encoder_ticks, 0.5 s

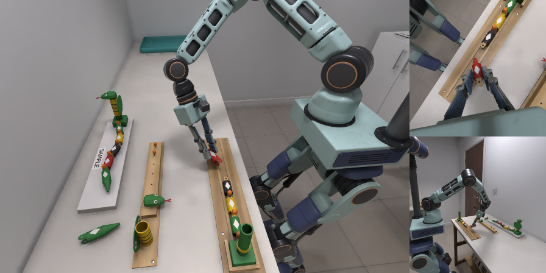R joints 47 53 51 106 -26 61 58, 414 7 81, -33 29 -90, 67 74 -1, 26. Torso joints 347. Base. Camera 478 553 589, -7 -77 -63, -100 10 -1
2581,2647,2632,3255,1757,2739,2707,26,347,0,0,2048

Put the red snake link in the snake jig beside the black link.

2700,2665,2626,3327,1888,2644,2777,24,347,0,0,2048
